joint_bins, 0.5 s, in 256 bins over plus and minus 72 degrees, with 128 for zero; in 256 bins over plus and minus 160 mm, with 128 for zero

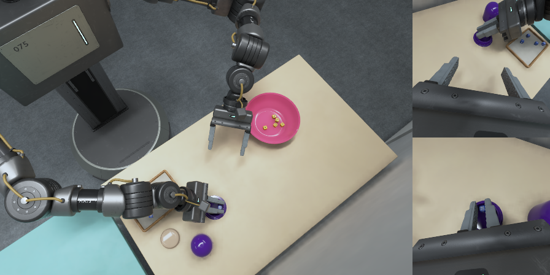R joints 77 2 -88 62 -35 -17 -91, 710 110 31, 51 54 -67, 72 -69 -1, 16. L joints 57 53 -48 110 -58 -11 -98, 594 227 108, 51 -59 -63, -76 -65 0, 86. Torso joints 645. Base. Camera 764 10 957, -26 21 -94, 62 79 1

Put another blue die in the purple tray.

131 136 131 143 123 125 132 37 128 128 128 128 128 128 128 200 128 128 128 128
